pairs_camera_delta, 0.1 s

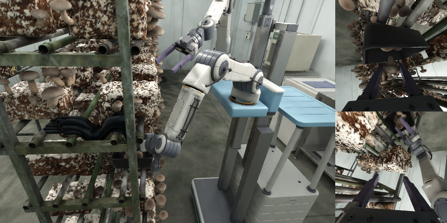R -5 -171 698, -67 67 -32, 73 53 -42, 70. L -127 133 806, -53 10 85, -84 10 -53, 45. Camera 1604, 3 -88 -47

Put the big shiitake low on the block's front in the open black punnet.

R: position x=+0 y=+0 z=+0 | L: position x=-23 y=+21 z=+27 rotation rx=-3.0 ry=+2.0 rz=+0.3 grip=-5
